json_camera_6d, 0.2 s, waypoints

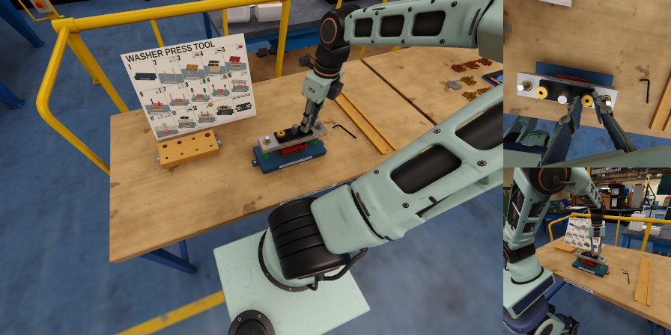R 185 -144 660, 0 53 85, 70 -60 38, 25. Base. Camera 626, 0 -53 -85
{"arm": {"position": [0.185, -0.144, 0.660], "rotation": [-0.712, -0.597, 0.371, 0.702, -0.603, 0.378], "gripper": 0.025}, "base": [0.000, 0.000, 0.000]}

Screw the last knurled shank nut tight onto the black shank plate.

{"arm": {"position": [0.184, -0.143, 0.659], "rotation": [-0.323, -0.799, 0.507, 0.946, -0.272, 0.175], "gripper": 0.016}, "base": [0.000, 0.000, 0.000]}
